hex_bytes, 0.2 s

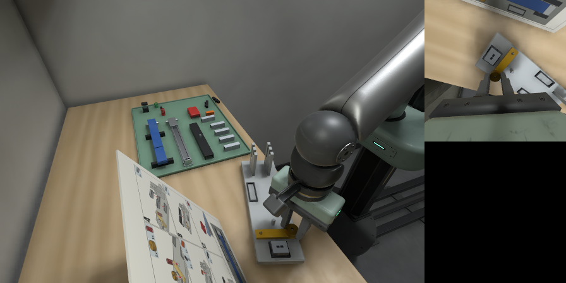R 152 422 254, 0 100 0, -68 0 74, 24. Camera 469, -2 62 78, 100 2 0

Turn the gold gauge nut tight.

80280580080080080DB1A
